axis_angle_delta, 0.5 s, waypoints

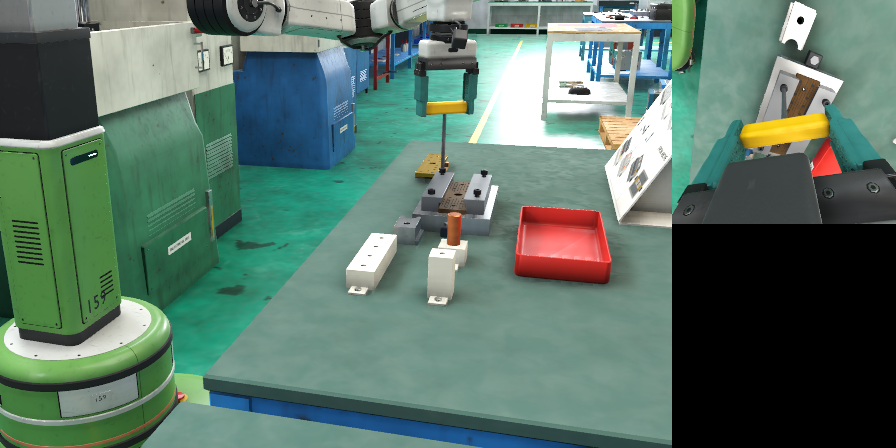R 711 107 182, 0 0 -100, 85 53 0, 83. Base. Camera 911 -1238 398, -28 91 -31, 96 29 -1

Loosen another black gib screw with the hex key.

position: 0.0 0.0 0.8; rotation: 0.00 0.00 -1.00 49.0; gripper: 7.3
base: 0.0 0.0 0.0
